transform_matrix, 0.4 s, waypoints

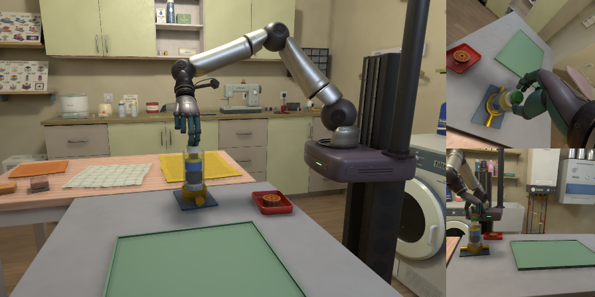R 559 70 1017, 1 0 -100, -13 99 0, 37, tips 15 21 124, 24 72 125, 6 73 125, -10 41 66, -21 39 60. Base. Camera 549 941 1187, -9 -97 -22, -100 10 0
matrix: -0.992 -0.127 0.013 0.559 -0.127 0.992 -0.001 0.070 -0.013 -0.003 -1.000 1.017; gripper: 0.037; thumb: 0.015 0.021 0.124; index: 0.024 0.072 0.125; middle: 0.006 0.073 0.125; ring: -0.010 0.041 0.066; little: -0.021 0.039 0.060
base: 0.000 0.000 0.000

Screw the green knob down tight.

matrix: -0.439 -0.898 0.003 0.559 -0.898 0.439 -0.005 0.068 0.003 -0.005 -1.000 1.016; middle: 0.007 0.073 0.125; ring: -0.010 0.041 0.065; little: -0.022 0.039 0.060
